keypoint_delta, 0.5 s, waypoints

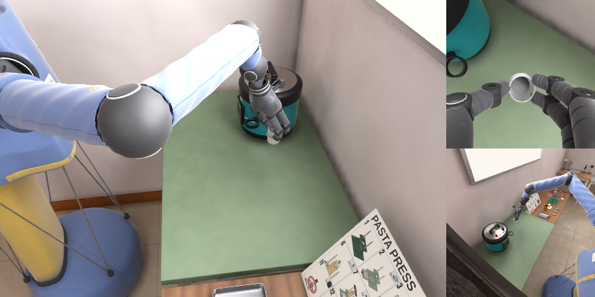R 142 712 914, 28 94 19, 56 0 -83, 30, tips 0 -27 176, 15 26 178, -15 26 179. Base. Camera 916, -2 66 75, 100 3 0

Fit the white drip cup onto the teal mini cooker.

R451490600490500498485501531t500512497i500492497m500489497 B500500501
